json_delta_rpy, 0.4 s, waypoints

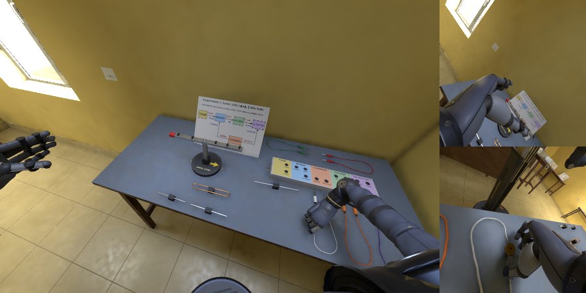R 285 -468 16, 0 1 -100, -41 91 0, 26, tips 16 18 106, 16 75 108, 6 43 74, -10 40 66, -22 39 59. L 456 317 491, 42 -90 -11, -90 -43 4, 96, tips 15 12 123, 21 -106 124, 4 -106 125, -13 -107 122, -28 -104 102. Base. Head -12 45. Camera 129 -17 755, 69 -15 -71, -21 -98 0

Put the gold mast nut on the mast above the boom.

{"right": {"position": {"x": 0.7, "y": -0.2, "z": -17.6}, "rotation": {"roll": -0.1, "pitch": -0.1, "yaw": 0.0}, "grip": 0.28, "thumb": {"thumb_x": 0.0, "thumb_y": 0.0, "thumb_z": -0.1}, "index": {"index_x": -0.1, "index_y": -0.8, "index_z": -0.8}, "middle": {"middle_x": 0.0, "middle_y": 0.0, "middle_z": 0.1}, "little": {"little_x": 0.2, "little_y": -0.1, "little_z": 0.0}}, "left": {"position": {"x": 0.5, "y": 0.0, "z": -0.1}}}
